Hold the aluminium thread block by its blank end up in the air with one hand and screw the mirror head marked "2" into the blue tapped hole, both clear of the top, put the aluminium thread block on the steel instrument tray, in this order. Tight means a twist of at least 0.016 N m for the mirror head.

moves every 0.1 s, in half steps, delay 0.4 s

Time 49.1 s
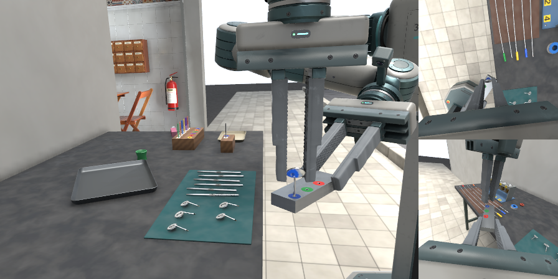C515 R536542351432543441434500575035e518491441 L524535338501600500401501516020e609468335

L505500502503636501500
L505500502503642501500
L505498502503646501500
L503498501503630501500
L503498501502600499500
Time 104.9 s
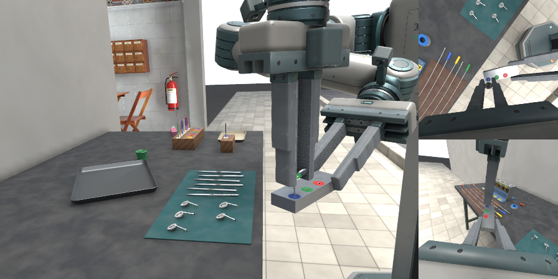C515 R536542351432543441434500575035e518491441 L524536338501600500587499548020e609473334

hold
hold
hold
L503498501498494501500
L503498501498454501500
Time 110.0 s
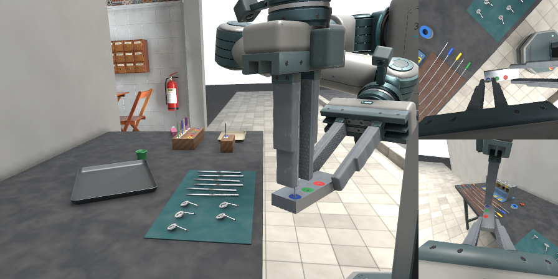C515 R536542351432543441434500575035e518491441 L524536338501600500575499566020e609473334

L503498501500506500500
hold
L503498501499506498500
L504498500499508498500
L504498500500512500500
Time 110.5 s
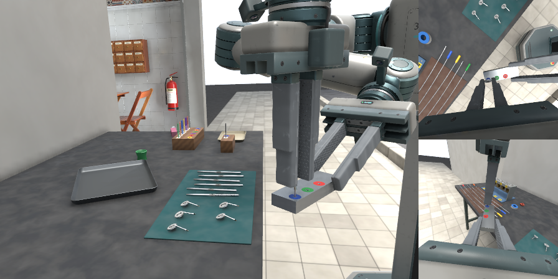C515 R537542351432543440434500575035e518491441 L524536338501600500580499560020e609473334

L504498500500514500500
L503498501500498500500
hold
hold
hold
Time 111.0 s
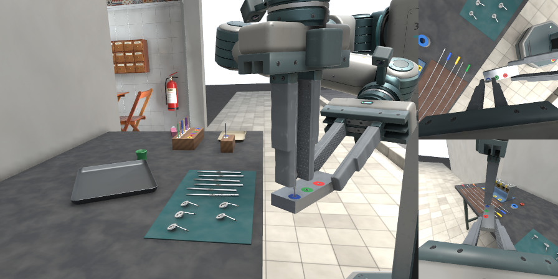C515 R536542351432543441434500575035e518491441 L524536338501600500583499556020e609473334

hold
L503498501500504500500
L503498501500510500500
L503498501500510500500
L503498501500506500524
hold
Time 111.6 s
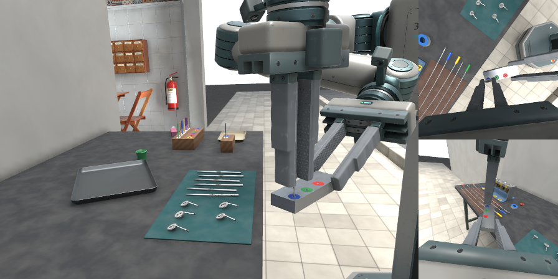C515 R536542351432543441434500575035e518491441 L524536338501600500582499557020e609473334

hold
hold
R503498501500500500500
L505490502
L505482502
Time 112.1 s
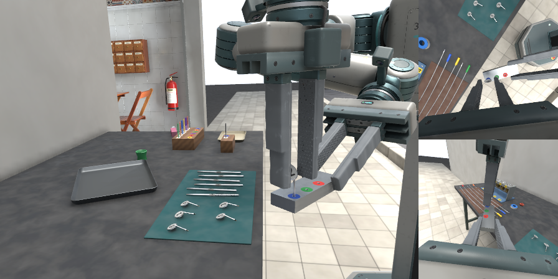C515 R536542351432543441434501576035e518491441 L524536338501600500584499554045e609473334

L509466501
L515456500
L536448499
L558446499
L583448498
R501496502 L595456497
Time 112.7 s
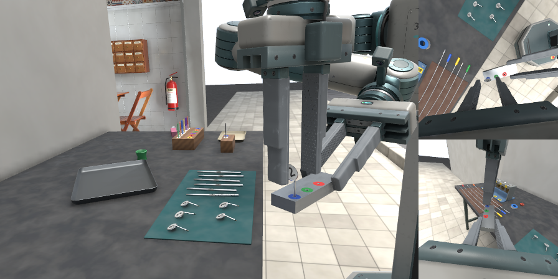C515 R536542351432543441434501575035e518491441 L524534338501600500584499554044e609472334

R492498512 L587466496
R478502526 L566476498
R455506550500502500500 L539486500
R436510572500504500500
R419512590
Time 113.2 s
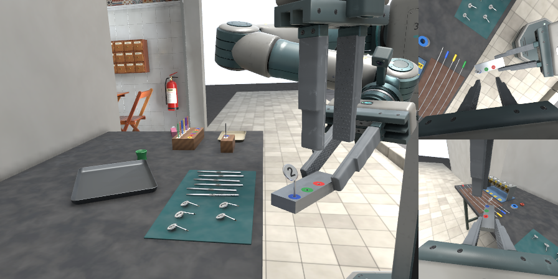C515 R536542351432543441434501575035e518491441 L535524337501600500584500554044e619466325

R412514599498506501500
R409516602
R409516602501506502500e465496636
R407514603501506502500e474494637
R407514603501506502500e481492638
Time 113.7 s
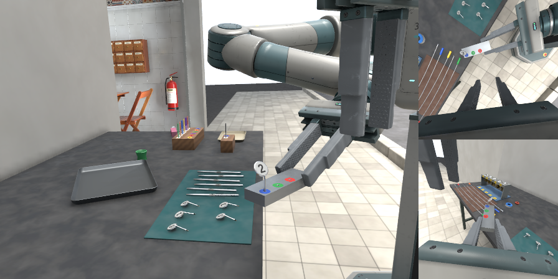C515 R527544361431543441435501576035e512491454 L544521337501600500584499554044e626464320

R408516605500506500500e489494642
R407514603500506500500e497496641
R407514603500506500500e504494638
R409514602499506503500e511498633
R409514602499506503500e517494631 L504498500
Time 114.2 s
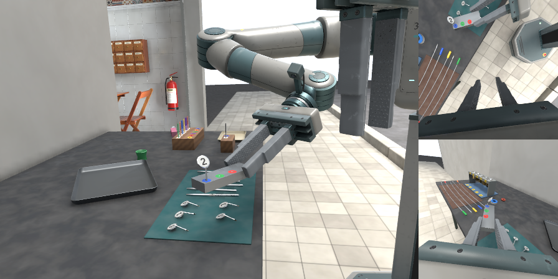C515 R508547382429543444438500578035e505491482 L544521337501600500584499554044e626464320

R409516602
R407514603501506502500
R408514605
R409514602500506500500
R409514602
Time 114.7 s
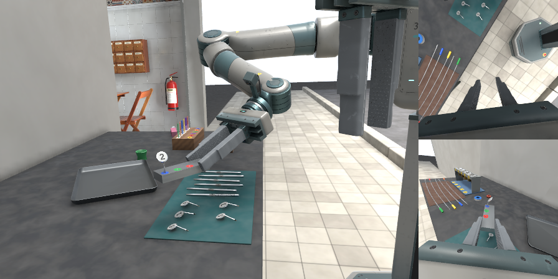C515 R488551403427543446441501581035e506490511 L544521337501600500584499554044e626464320

R409514602498506501500
R410514604499506503500
R410514604
R409514602501506502500e531496557
R409512602
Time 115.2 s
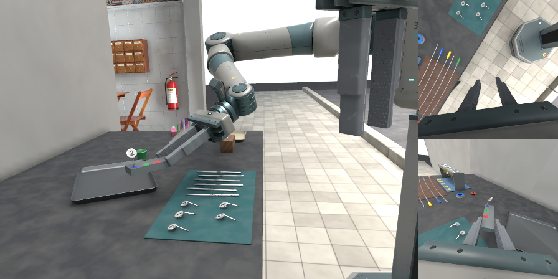C515 R470555422426543449443500582035e513489535 L544521337501600500584499554044e626464319

R408514600501506502500
R417520595
R429528582501506502500
R450540560
R468546538
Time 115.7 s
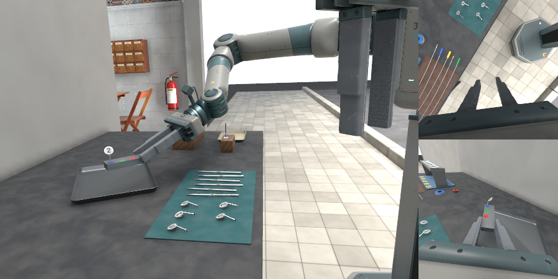C515 R449559444424543451446500584035e521489550 L544521337501600500584499554044e626464319

R486542518
R497532508
R501518502
R503508501498500501500
hold
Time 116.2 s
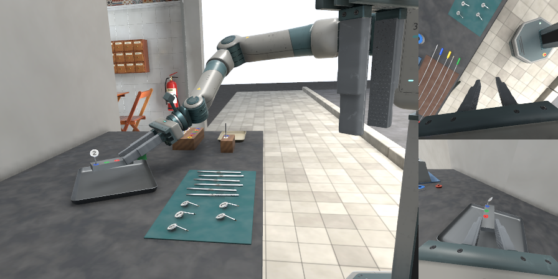C515 R435566460422543454449500586035e523491554 L544521337501600500584499554044e626464319

hold
hold
hold
hold
hold
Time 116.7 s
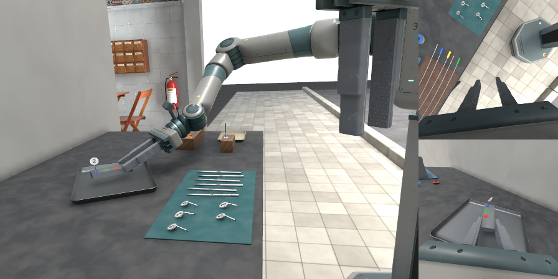C515 R434571461422542453449500586035e522493552 L544521337501600500584499554044e626464319

R504494499 L504498499
hold
hold
R504494499
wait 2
R503500501
R503506501
R503512501
R502516499
R502518499
R504518499
R504512499
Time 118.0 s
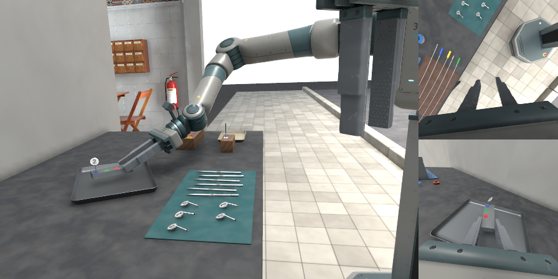C515 R434572461422542453449500586035e522494552 L544521337501600500584499554044e626464319

R502508499
R503502501
hold
hold
R502496499
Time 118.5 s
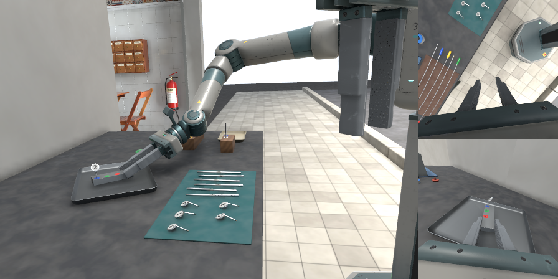C515 R434576461422542453449500586035e522495551 L544521337501600500584499554044e626464319

R502498499
hold
hold
hold
R502498499500500500524
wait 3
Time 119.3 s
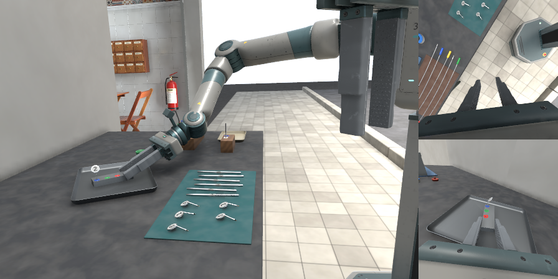C515 R434577461422542453449500586035e521496550 L544521337501600500584499554044e626464319

R504494500
R508488503
R511478506
R516464509
R524448512
R532432515
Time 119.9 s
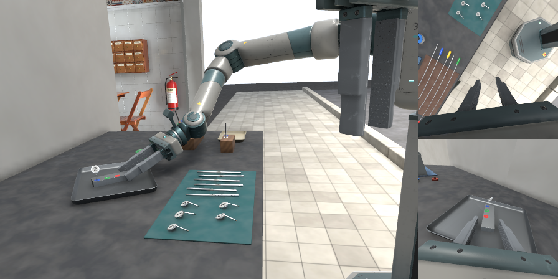C515 R434577461422542453449500586059e521496550 L544521337501600500584499554044e626464319

R538418521
R544410524
R541416523
R534430517
R523454510
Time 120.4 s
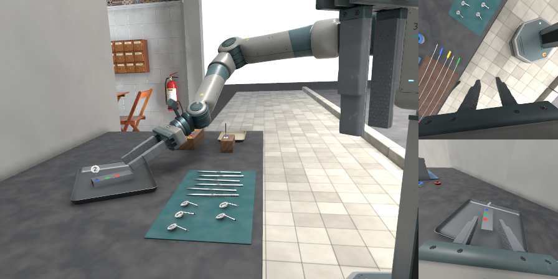C515 R438568463422542454449500586059e525493556 L544521337501600500584499554044e626464319

R512474504
hold
hold
hold
hold
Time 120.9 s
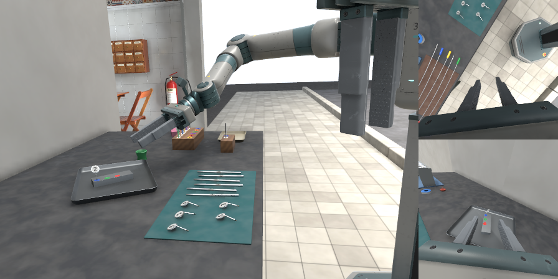C515 R444554467422542454449500586059e533489566 L544521337501600500584499554044e626464319

hold
hold
hold
hold
hold
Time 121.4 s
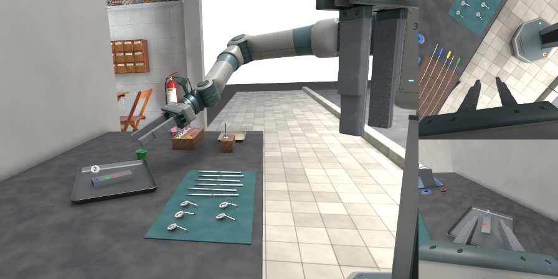C515 R444553467422542454449500586059e534489567 L544521337501600500584499554044e626464319

hold
hold
hold
hold
hold
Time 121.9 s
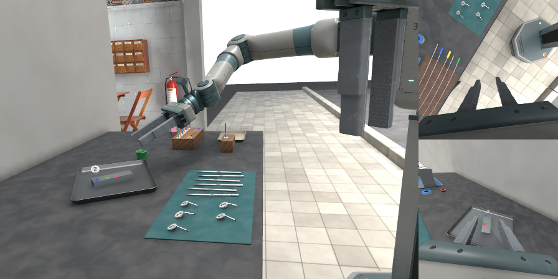C515 R444554467422542454449500586059e534489567 L544521337501600500584499554044e626464319

done
